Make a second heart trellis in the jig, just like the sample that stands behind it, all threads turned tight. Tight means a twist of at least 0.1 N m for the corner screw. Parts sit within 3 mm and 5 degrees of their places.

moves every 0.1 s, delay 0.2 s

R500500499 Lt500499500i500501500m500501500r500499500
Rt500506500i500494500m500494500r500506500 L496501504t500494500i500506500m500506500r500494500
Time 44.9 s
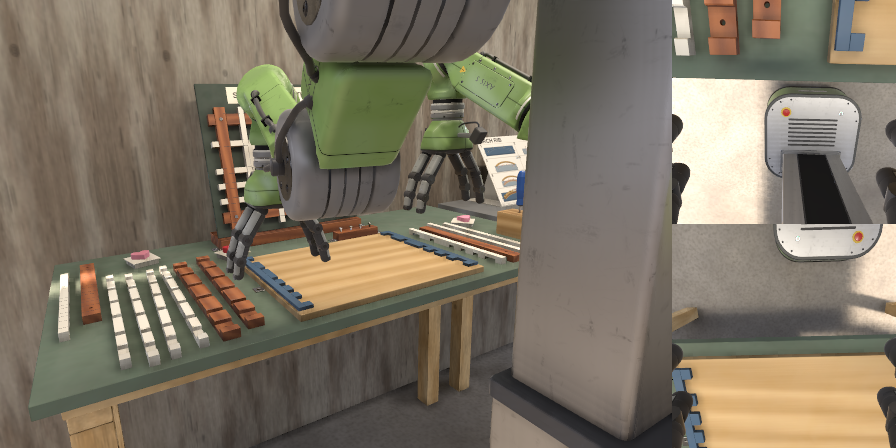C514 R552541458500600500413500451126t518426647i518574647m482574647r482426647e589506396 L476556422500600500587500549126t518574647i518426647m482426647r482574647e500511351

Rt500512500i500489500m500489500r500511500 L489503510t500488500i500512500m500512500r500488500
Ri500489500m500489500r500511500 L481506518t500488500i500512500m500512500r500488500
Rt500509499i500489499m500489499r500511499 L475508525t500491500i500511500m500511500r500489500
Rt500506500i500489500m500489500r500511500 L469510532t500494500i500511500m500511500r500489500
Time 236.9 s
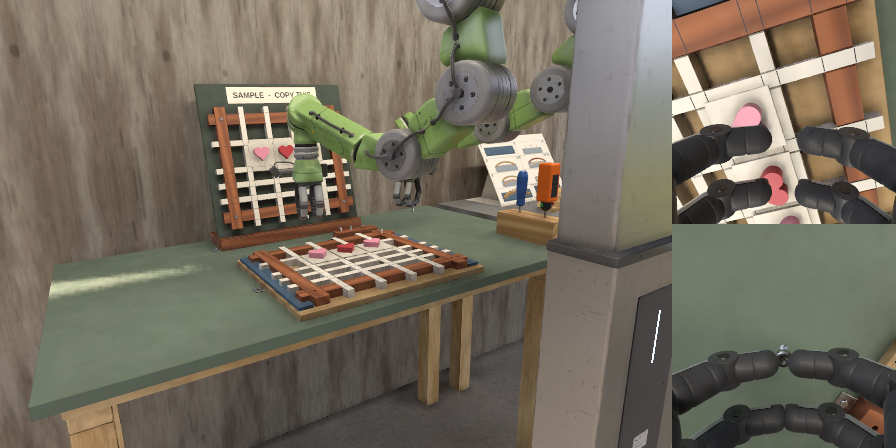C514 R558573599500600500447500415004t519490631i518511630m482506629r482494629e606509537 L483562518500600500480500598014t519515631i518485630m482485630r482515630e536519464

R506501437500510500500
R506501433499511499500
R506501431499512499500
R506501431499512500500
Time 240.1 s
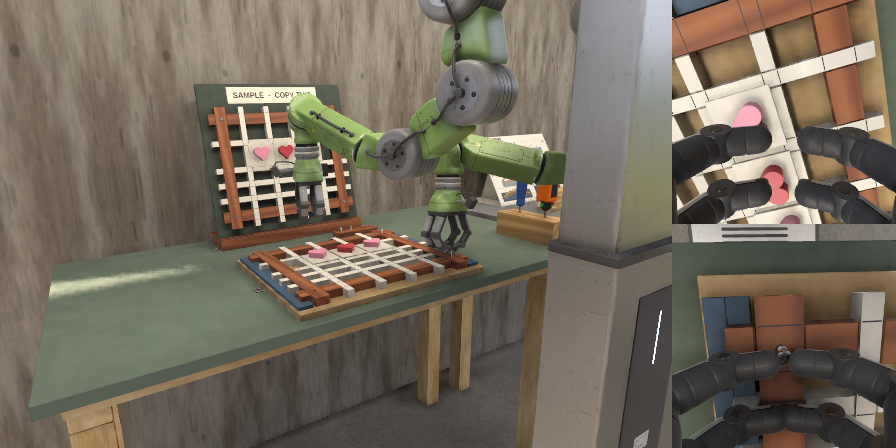C514 R566582507497599487413491452004t519490630i518511631m482506629r482494629e641530493 L484562518500600500480500598014t519515631i518485630m482485630r482515630e536519464

R501504500
R501504499
R501503499t500503499i500494497m500497499r500503499
Rt500501500i500498499m500499500r500501500
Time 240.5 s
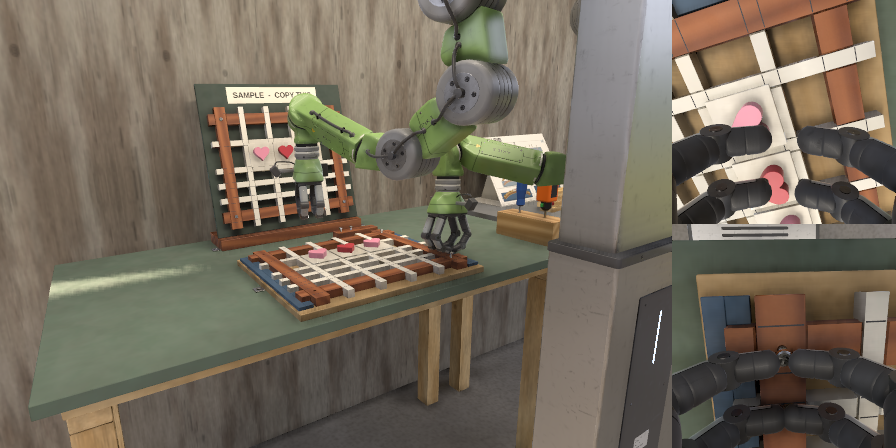C514 R566583507497599487413491452004t519490630i518511631m482506629r482494629e641530493 L484562518500600500480500598014t519515631i518485630m482485630r482515630e536519464

R501501500t500499500i500501500m500501500r500499500
Rt500497500i500505502
Rt500497500i500505501m500503499r500497499
R501500499t500496500i500506501m500505500r500495500
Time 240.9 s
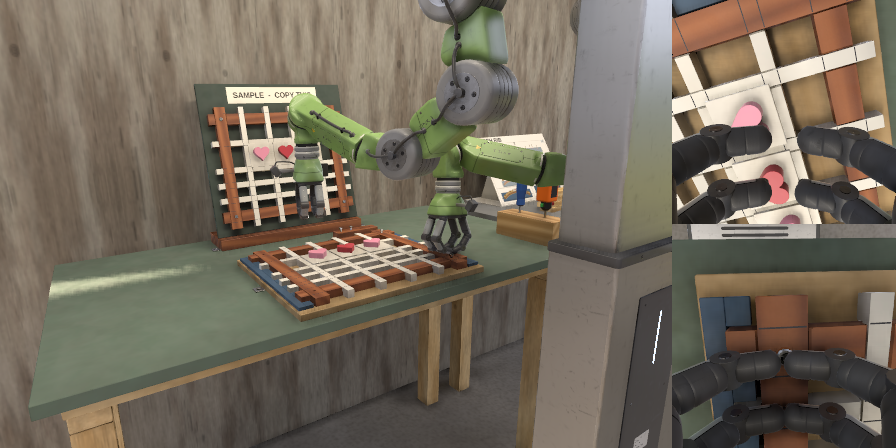C514 R566584507497599487413491452004t519490630i518510630m482507630r482493629e641531493 L484562518500600500480500598014t519515631i518485630m482485630r482515630e536519464

Rt500496500i500506501m500506500r500495500
Ri500504500m500505501r500495501
Ri500501500m500504501
L502499501
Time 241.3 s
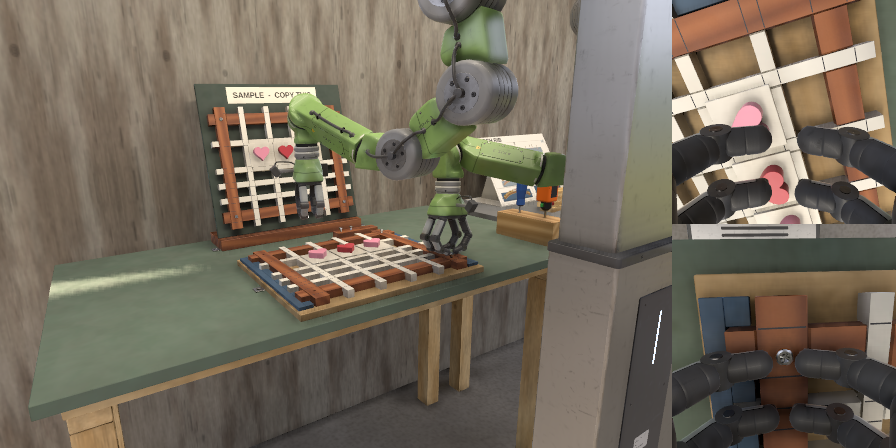C514 R566584507497599487413491452014t519485630i518516631m482512630r482488629e642531493 L484562518500600500480500598014t519515631i518485630m482485630r482515630e536519464

Ri500499500 L505501509500502500500
R500497499r500499501 L509503519500505500500
R500489500 L513506530500509500500
R501480504500502500500t500498500i500502500m500503500r500496501 L516507539500513500500
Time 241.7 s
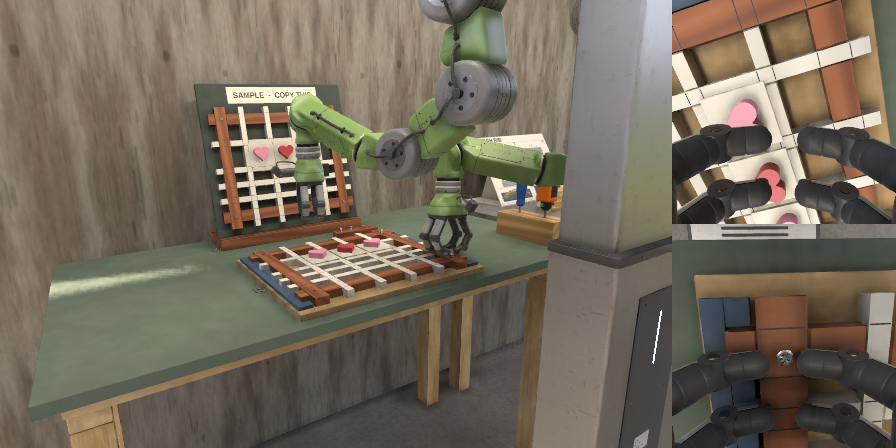C514 R566584507497599487413491452015t519485630i518515631m482514630r482486630e641531493 L485562522500600500483500598014t519515631i518485630m482485630r482515630e535519466

R504475514501506499500t500492500i500508500m500509500r500491500 L520509547501517500500
R505475526502511499500t500487501i500513500m500514500r500486500 L523510553501521500500
R507478539503518499500t500484503i500517503m500517503r500483503 L525511557501524501500
R509481549504523498500 L525511559501525501500
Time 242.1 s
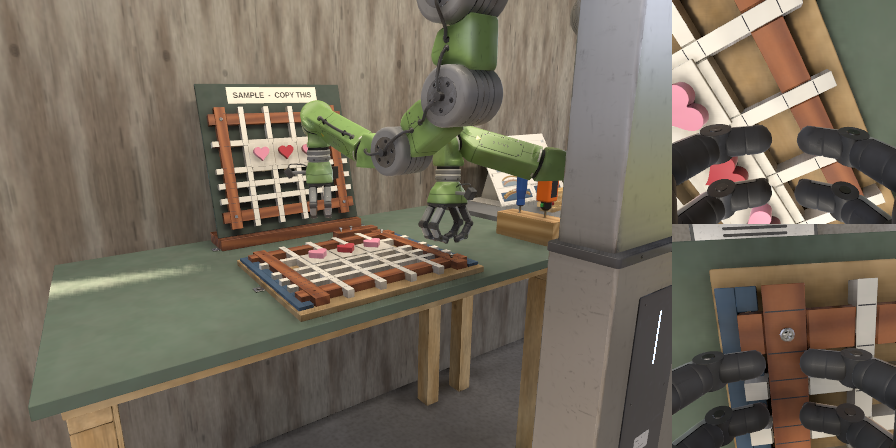C514 R567575512496599489409492459027t519478631i518521631m482521630r482479631e640529494 L492567540501600499506501600014t519515631i518485630m482485630r482515630e534517477

R510484555504526498500i500508502 L524512558501524500500
R509485557504528497500 L523512556502522500500
R509487557504528497500r500499500 L521514548502518500500
R509487554504525497500 L517515539502513500500
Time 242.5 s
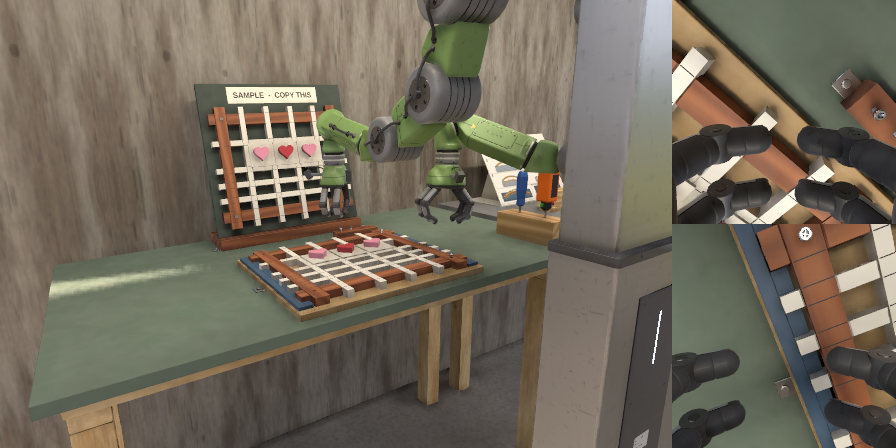C514 R570568534496600495400495493051t519466633i518534633m482534633r482466634e635527497 L502572564500600498538502592014t519515631i518485630m482485630r482515630e533511494

R508489547503520497500 L512517526502508500500
R507489540503515497500 L507516515502505500500
R506492531502510498500 L503511505
R504494523
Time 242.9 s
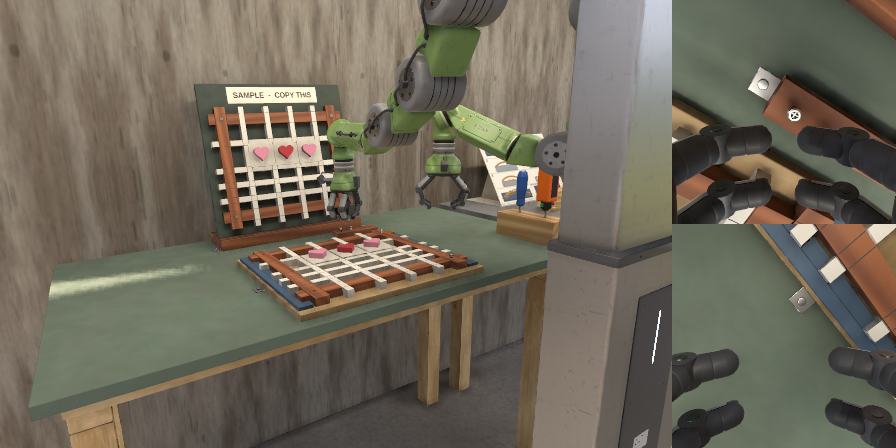C514 R573564553498600498402499520052t519466633i518534633m482534633r482466634e630525503 L507578576500600498550501586014t519515631i518485630m482485630r482515630e533506503

R502496512501502500500
hold
hold
hold
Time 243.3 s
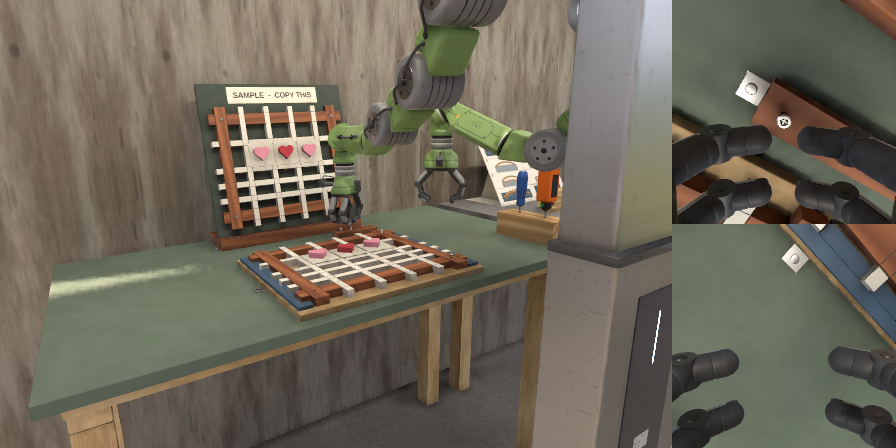C514 R574562561499600500404499527052t519466633i518534633m482534633r482466634e626523508 L507580577500600500551500586014t519515631i518485630m482485630r482515630e533506505

L500504500
L500509500
L500510499
L500507499
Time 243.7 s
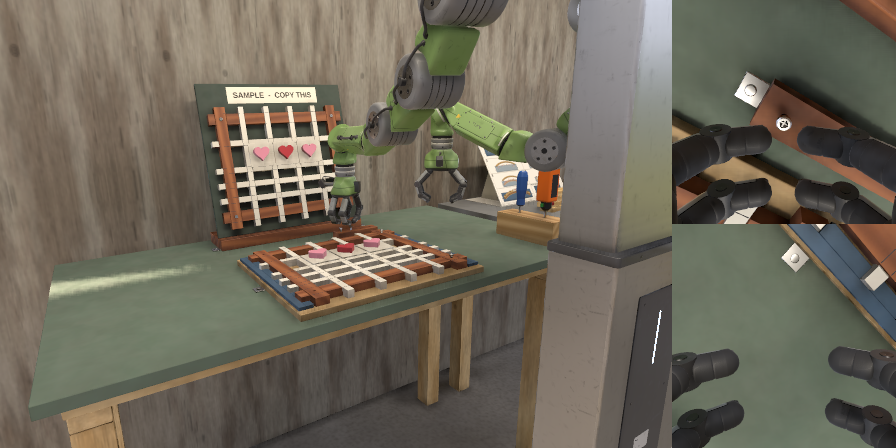C514 R574562561499600500404499527052t519466633i518534633m482534633r482466634e626523508 L507582577500600500551500586014t519515631i518485630m482485630r482515630e533505505

L500505499
L500503499t500497500i500503500m500503500r500497500
L500501499t500494500i500505500m500505500r500495500
hold
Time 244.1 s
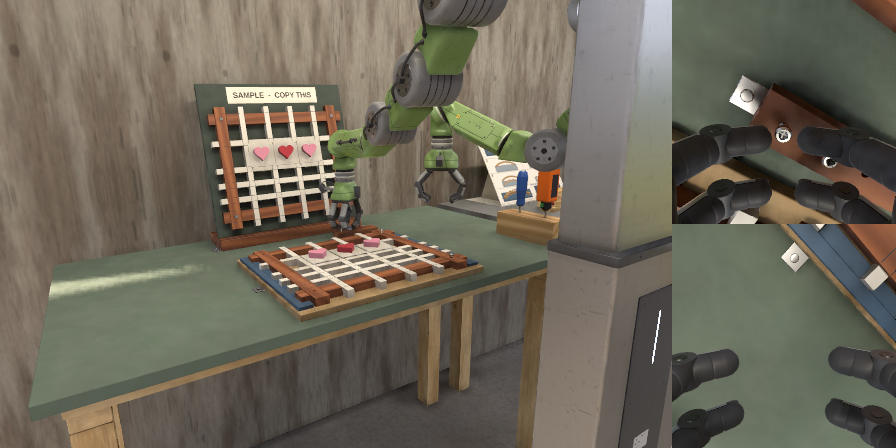C514 R574562561499600500404499527052t519466633i518534633m482534633r482466634e626523508 L507585577500600500551500586013t519514631i518485631m482485630r482515631e533505506

Lt500496500i500505500m500505500r500495500
Lt500502500i500500499m500505500r500495500
L501500498i500499500m500505500r500495500
Li500499500m500505500r500495500
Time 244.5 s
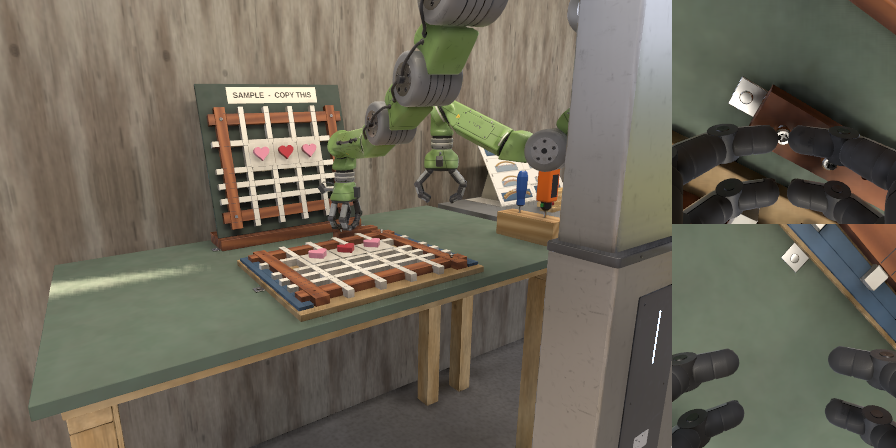C514 R574562561499600500404499527052t519466633i518534633m482534633r482466634e626523508 L507585577500600500551500586005t519510631i518489631m482490631r482510631e533505506

Lt500497498i500504498m500502498r500498498
Lt500494497i500508497m500504496r500496496
Lt500497500i500502500m500503499r500497499
Lt500499500i500502499m500503499r500497499
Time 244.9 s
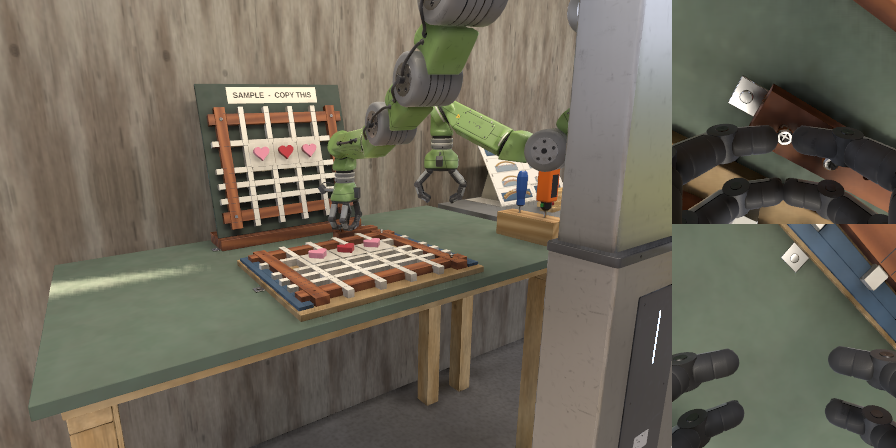C514 R574562561499600500404499527052t519466633i518534633m482534633r482466634e626523508 L507585577500600500551500586005t519511630i518489630m482493631r482507631e533505506

L501498499t500497498i500505497m500506498r500494498
L500495499i500506496m500507496r500493496
L500491499t500496498r500492496
L500485498i500506497m500507496
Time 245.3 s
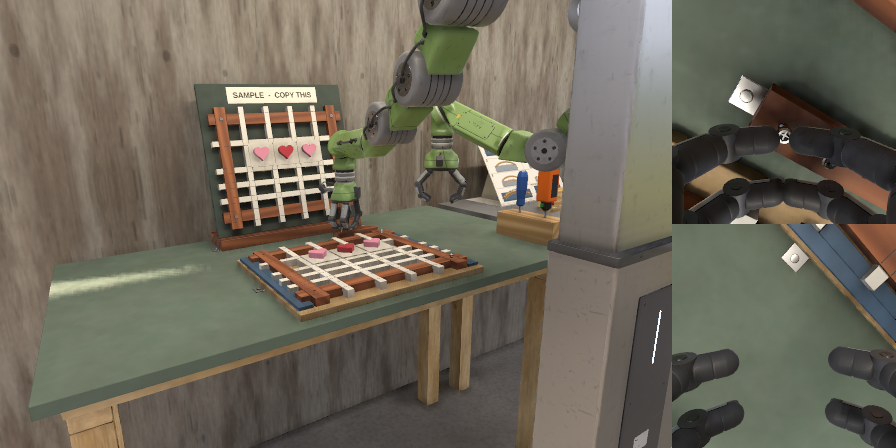C514 R574562561499600500404499527052t519466633i518534633m482534633r482466634e626523508 L507584577500600500551500586004t519510630i518489630m482494630r482506630e533505506

L499479496500498500500
R501499499 L490477488500490500500
L480479478500481500500
L471486470500471500500
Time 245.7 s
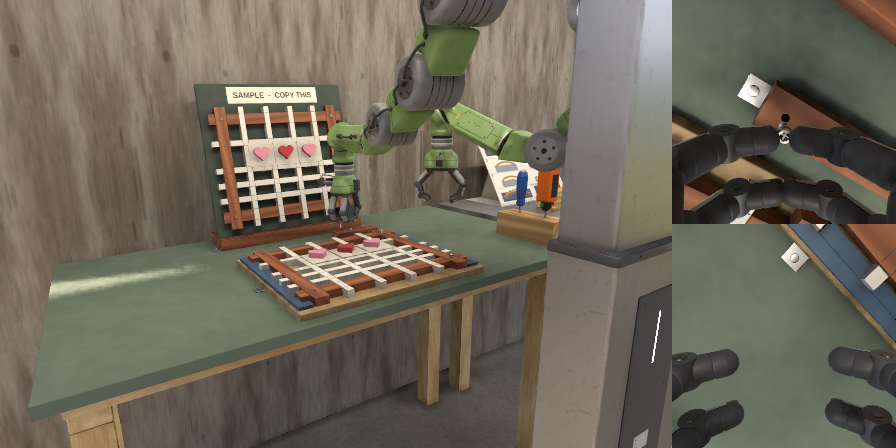C514 R574562561499600500404499527052t519466633i518534633m482534633r482466634e626523508 L507578576500600500549500587004t519510631i518489630m482494630r482506630e533506504

L466493466499464500500
L464498465499461500500
L466499467499460500500
L468499468500459500500
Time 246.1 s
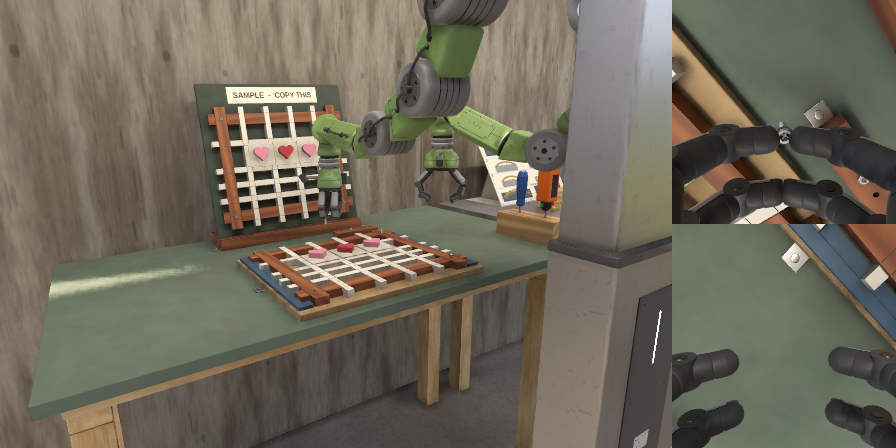C514 R574562561499600500404499527052t519466633i518534633m482534633r482466634e626523508 L492573563500600500502500600004t519510631i518489630m482494630r482506630e529511494

L470500469500459500500
L470500469499460500500
L470499469499460500500
L469499469500460500500
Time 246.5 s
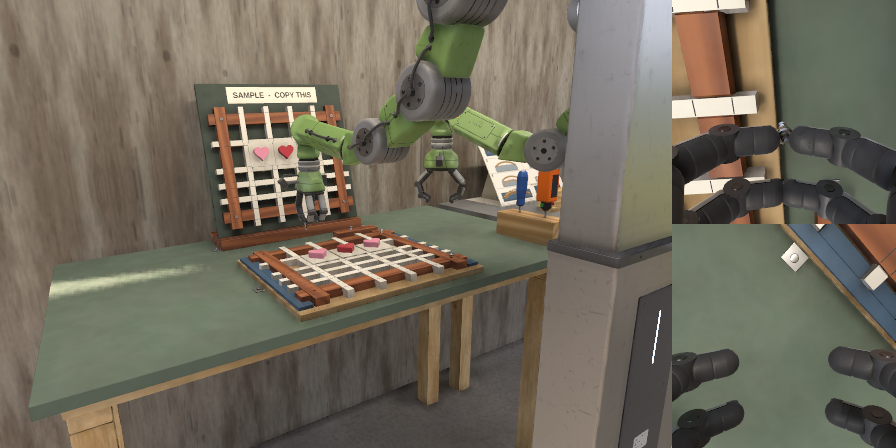C514 R574562561499600500404499527052t519466633i518534633m482534633r482466634e626523508 L481573552500600501452499588004t519510631i518489630m482494630r482506630e526514488

L469499469500460500500
L468500468499460500500
L467501467499462500500
L469504468500468500500
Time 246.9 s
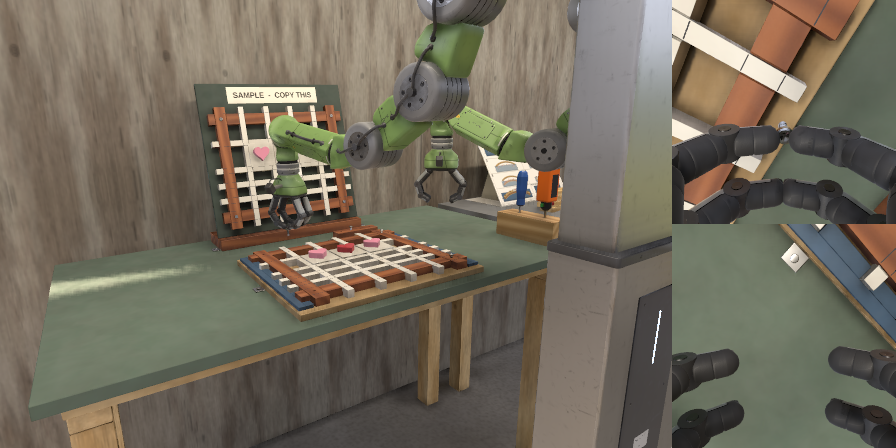C514 R574562561499600500404499527052t519466633i518534633m482534633r482466634e626523508 L468573539500600501412500548004t519510631i518489630m482494630r482506630e521515483

L472506472500474501500
L480509479500483501500
L488511487500491501500
L495508494
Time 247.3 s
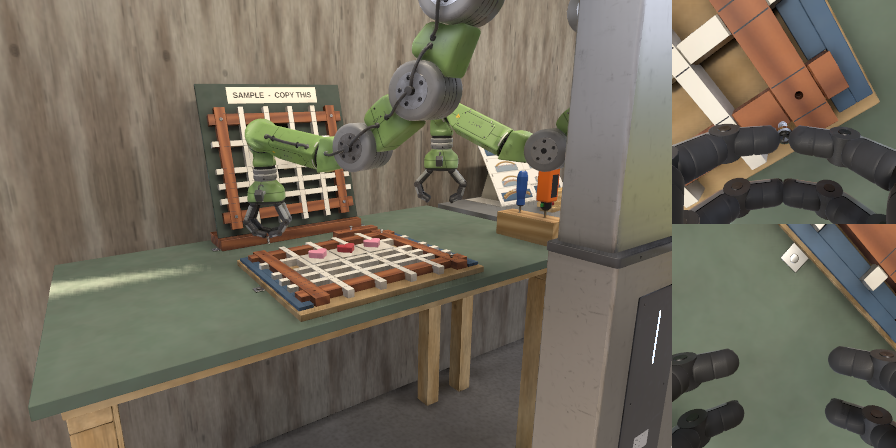C514 R574562561499600500404499527052t519466633i518534633m482534633r482466634e626523508 L454576526500600500400500504004t519510631i518489630m482494630r482506630e514516477

L499502498500499500500
hold
L502499499
hold
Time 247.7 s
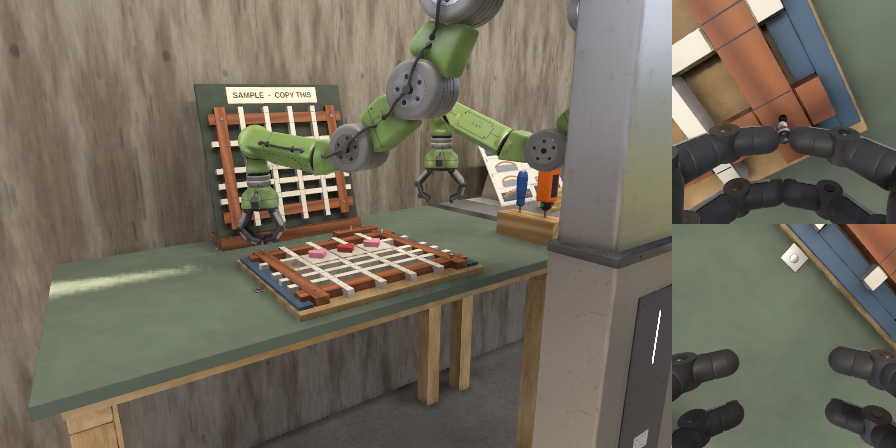C514 R574562561499600500404499527052t519466633i518534633m482534633r482466634e626523508 L452579525500600500400500501004t519510631i518489630m482494630r482506630e514516477

hold
hold
L502499500
hold
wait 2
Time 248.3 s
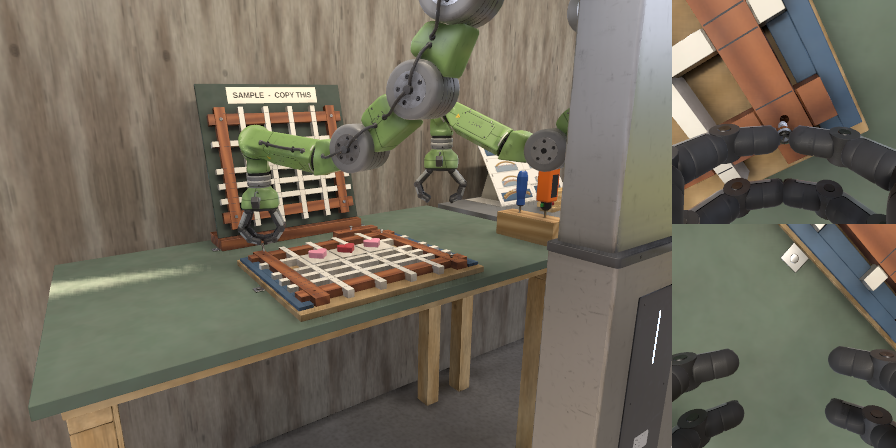C514 R574562561499600500404499527052t519466633i518534633m482534633r482466634e626523508 L453579525500600500400500501004t519510631i518489630m482494630r482506630e514516477

L501500499496500503500
L501502499493500505500
L502503500493500504500
L501502500495500503500
L501501501
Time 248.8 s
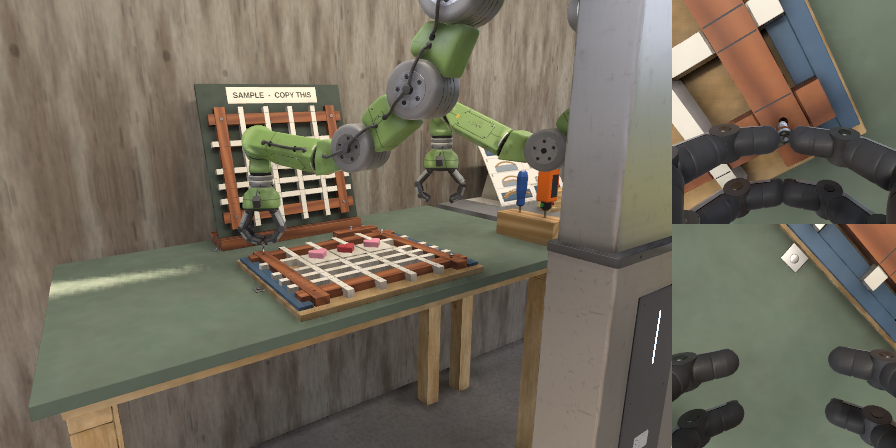C514 R574562561499600500404499527052t519466633i518534633m482534633r482466634e626523508 L453579525497600496400497501004t519510631i518489630m482494630r482506630e514516478

L501502501
L501502500
L501501500
L501501500
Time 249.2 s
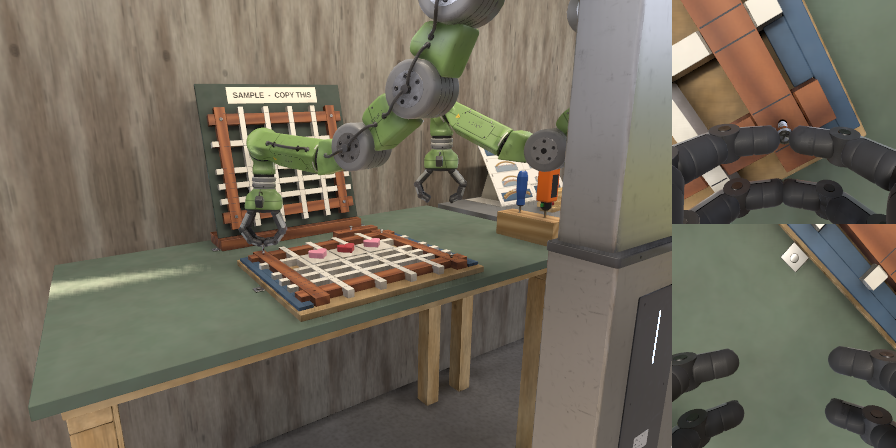C514 R574562561499600500404499527052t519466633i518534633m482534633r482466634e626523508 L453581525494599491400495502004t519510631i518489630m482494630r482506630e515516480

L502502500
hold
hold
L501499499
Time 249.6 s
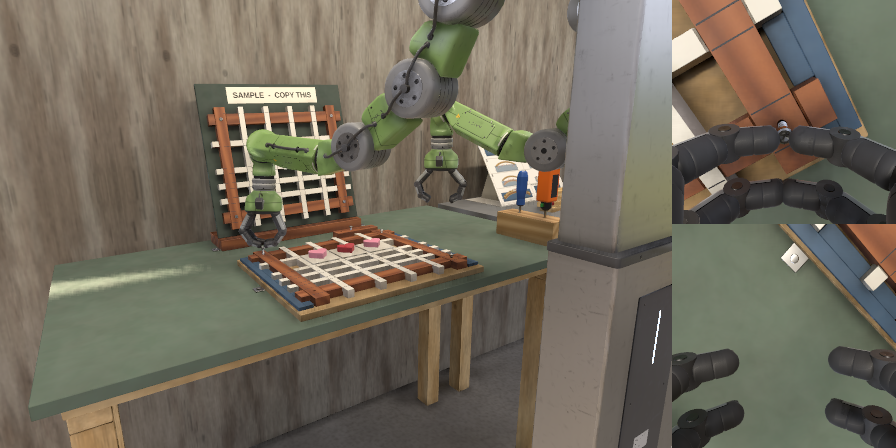C514 R574562561499600500404499527052t519466633i518534633m482534633r482466634e626523508 L453582525494599491400494502004t519510631i518489630m482494630r482506630e515516480

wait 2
L501501499
L501503499
L501503499
L501502500i500504498m500505497r500495497
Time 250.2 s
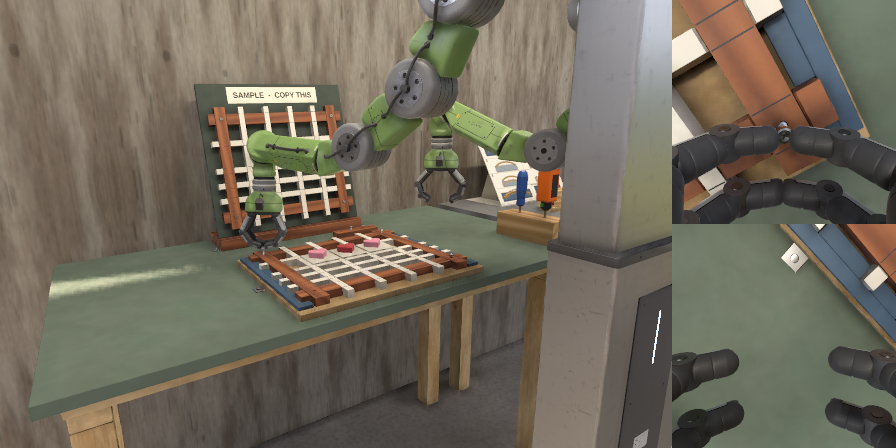C514 R574562561499600500404499527052t519466633i518534633m482534633r482466634e626523508 L453582525494599491400495502004t519510631i518489630m482494630r482506630e515516480

L501501500t500499499i500501499m500502499r500498499
Lt500501500i500499500m500499500r500501500
L501500499t500502500m500499500r500501500
Lt500503500i500498500m500498500r500502500
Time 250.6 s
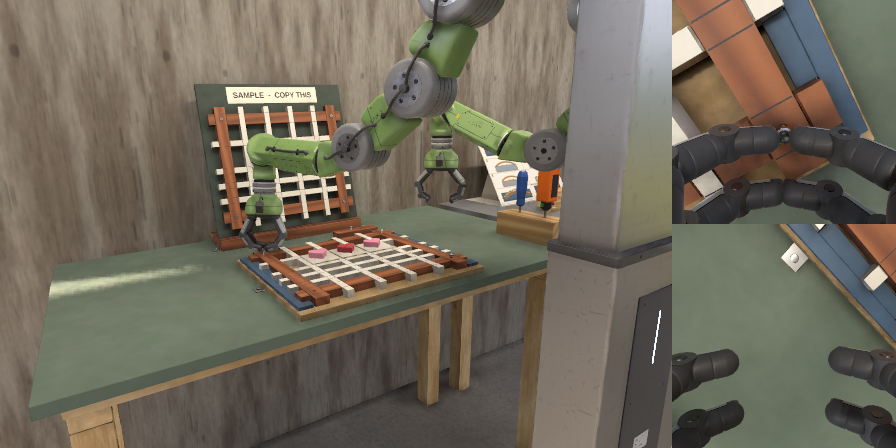C514 R574562561499600500404499527052t519466633i518534633m482534633r482466634e626523508 L453584525494599491400495502004t519510631i518489630m482494630r482506631e515516480

L501499499t500504500i500496500m500497499r500503499
Lt500504500i500493501m500493500r500507500
Li500495501r500507500
Lt500501500i500499500
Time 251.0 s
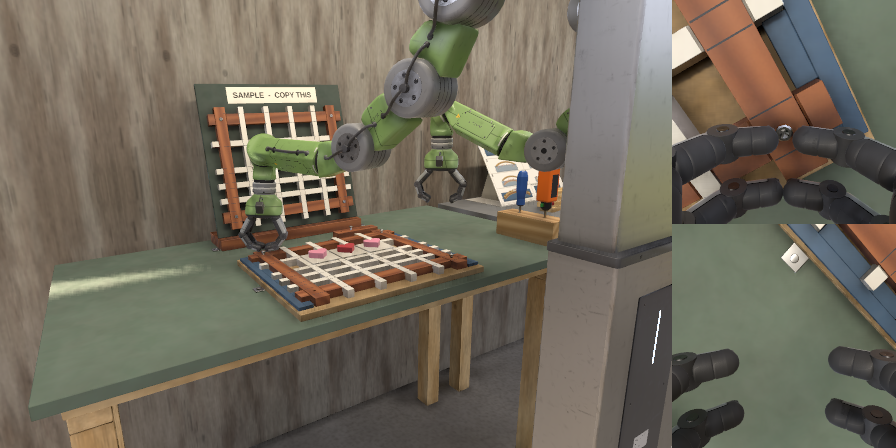C514 R574562561499600500404499527052t519466633i518534633m482534633r482466634e626523508 L453584525494599491400495502009t519513631i518488630m482492631r482508631e515516480

Rt500499500 Li500501500
Rt500495505i500505505m500505505r500495505 Lm500499500
Rt500483511i500517511m500518511r500483511
Rt500474513i500526513m500526513r500474513
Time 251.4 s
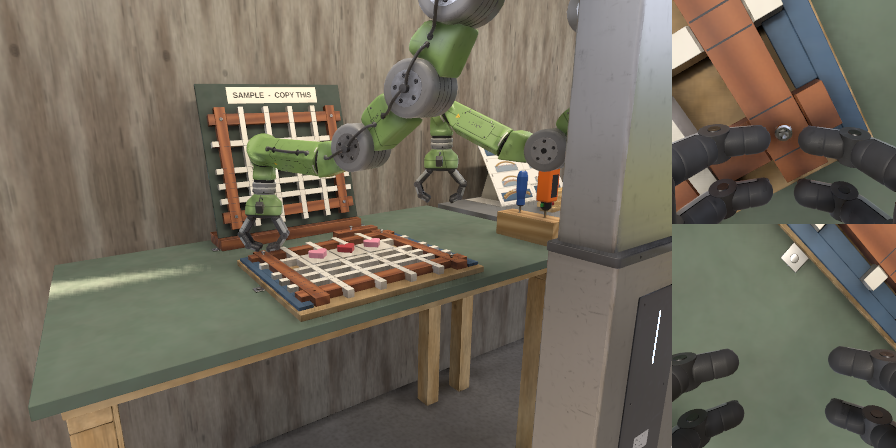C514 R574562561499600500404499527054t519465634i518535634m482535634r482465634e626523508 L453584525494599491400495502015t519515631i518484630m482486631r482515631e515516480

Rt500470509i500530509m500530509r500470509
Rt500477503i500520504r500480504
Rt500485500i500514500m500514500r500486500
hold
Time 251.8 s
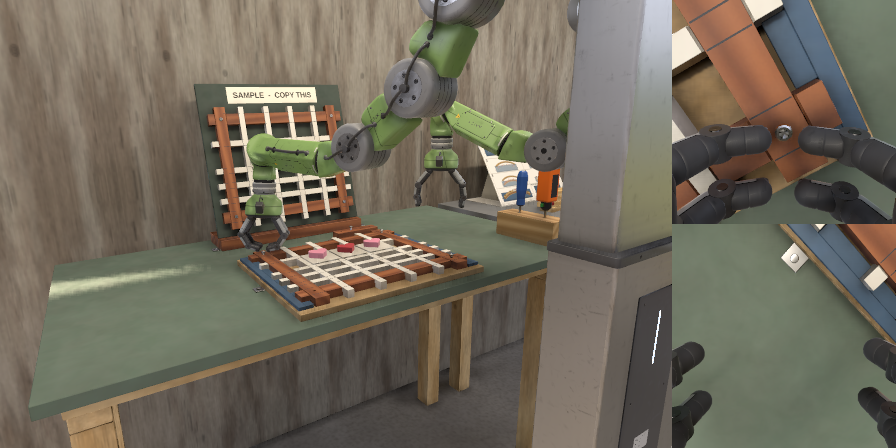C514 R574562561499600500404499527112t519436648i518564647m482564647r482436647e626523508 L453584525494599491400495502014t519515631i518485630m482485631r482515631e515516480

hold
Rt500506500i500497500m500497500r500502500
Rt500513500i500491500m500490500r500509500
Ri500488500m500488500r500511500
Rt500509499i500489499m500489499r500511499
Rt500506499i500489499m500489499r500510499
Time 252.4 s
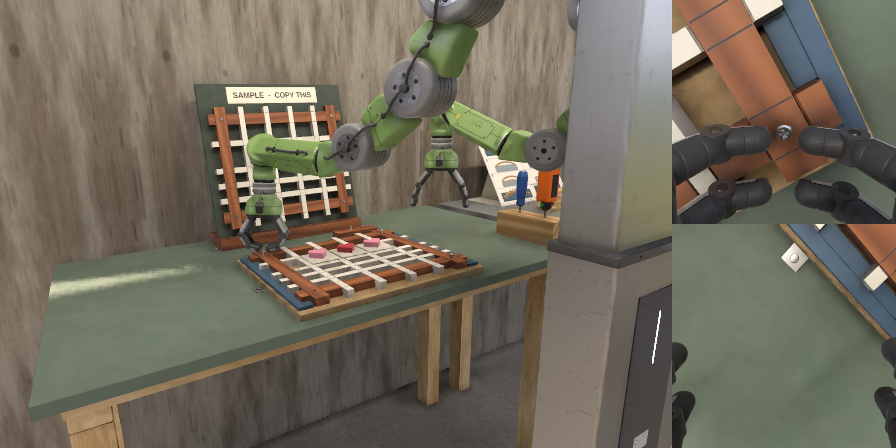C514 R574562561499600500404499527122t519432647i518570647m482569647r482430647e626523508 L453584525494599491400495502014t519515631i518485630m482485631r482515631e515516480

Rt500505500i500489500m500488500r500511500
Rt500505500i500488500m500487500r500512500
Rt500506500i500487500m500487500r500512500
Rt500507500i500488500m500488500r500512500
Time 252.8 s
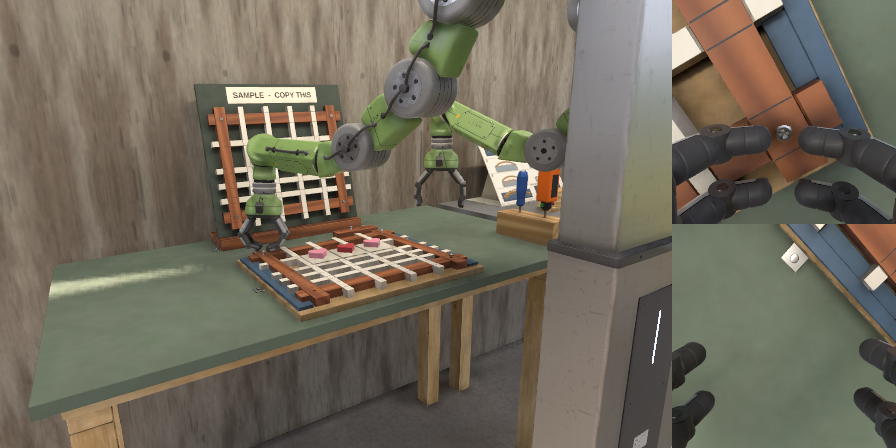C514 R574562561499600500404499527095t519443647i518554646m482553646r482445647e626523508 L453584525494599491400495502014t519515631i518485630m482485631r482515631e515516480

Rt500508500i500488500m500488500r500512500
Rt500508500i500494500m500495500r500512500
Rt500509500i500495500m500495500r500505500
Rt500509500i500495500m500496500r500505500
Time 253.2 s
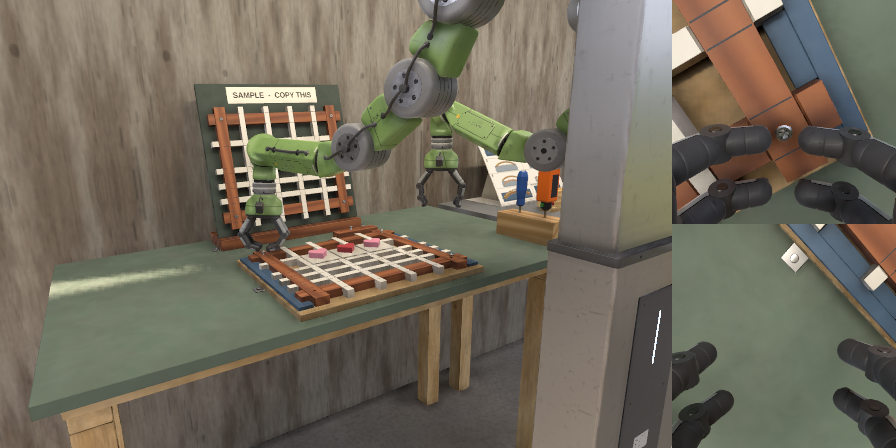C514 R574562561499600500404499527072t519451647i518540646m482539646r482460647e626523508 L453584525494599491400495502014t519515631i518485630m482485631r482515631e515516480

Rt500510500i500496500
Rt500502500i500495500m500495500r500506500
Rt500505499i500489498m500489498r500511498
Rt500503500i500499500m500500501r500499500 L502497500
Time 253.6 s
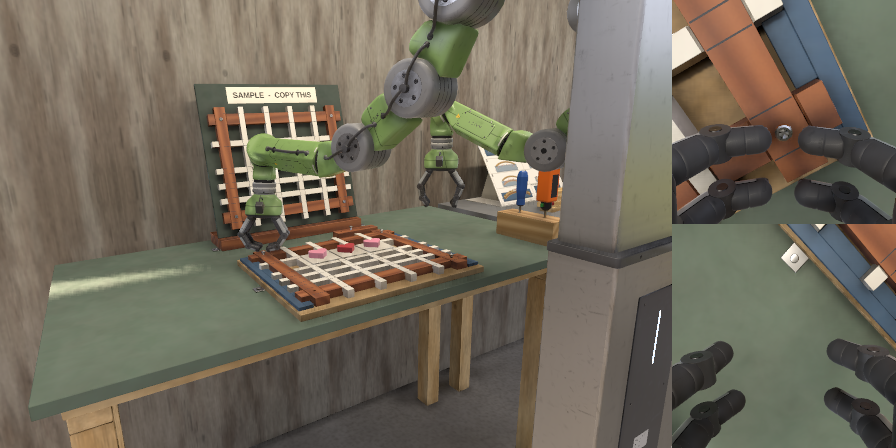C514 R574562561499600500404499527058t519461647i518535647m482535646r482465647e626523508 L453584525494599491400495502014t519515631i518485630m482485631r482515631e515516480

Rt500505500i500497500m500497500r500502500 L502489500500501500500
Rt500501500i500505501m500505501r500494501 L505480503500503500500
L514476511500511500500
L524479520500519499500
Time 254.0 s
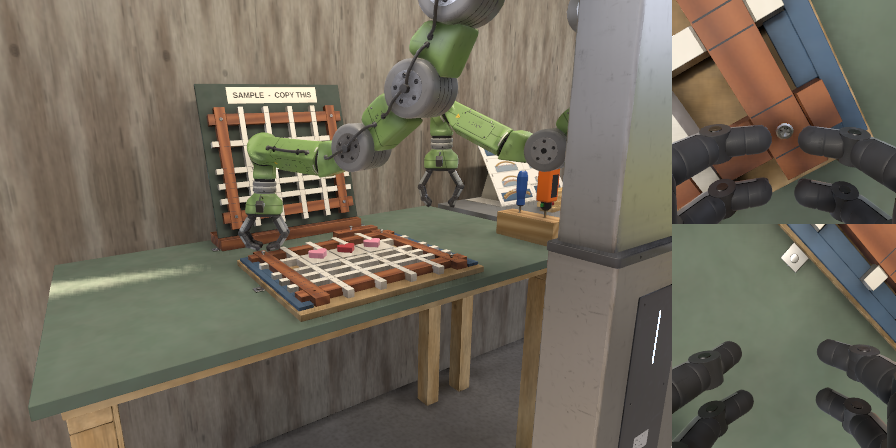C514 R574562561499600500404499527048t519466647i518530646m482531647r482469646e626523508 L453582525494599491400495502014t519515631i518485630m482485631r482515631e515516480

Ri500502500m500502500 L534486529501528499500
L540493534501535498500
L542498536500539498500
L541499535501540498500
